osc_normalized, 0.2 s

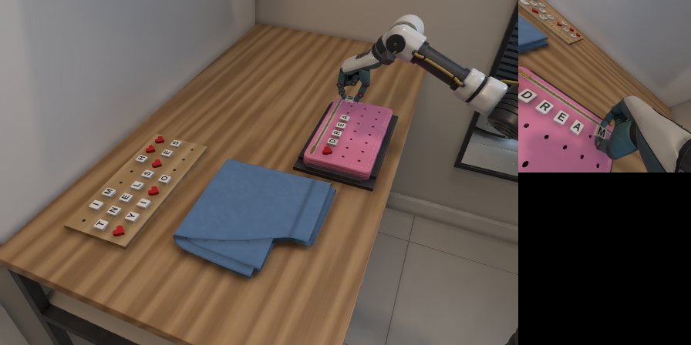R 507 -674 97, 1 0 -100, 96 -26 1, 10, tips 15 29 125, 16 63 125, 7 45 63, -10 43 56, -22 42 51. Base. Camera 598 392 710, 11 -75 -65, -99 -15 0

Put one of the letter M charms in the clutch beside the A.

[-0.009, 0.010, -0.115, -0.010, -0.048, 0.028, 1.00, 0.000, 0.000, 0.000, 0.000, 0.000, 0.000, 0.000, 0.000, 0.000, 0.000, 0.000, 0.000, 0.000, 0.000, 0.000, 0.000, 0.000, 0.000]
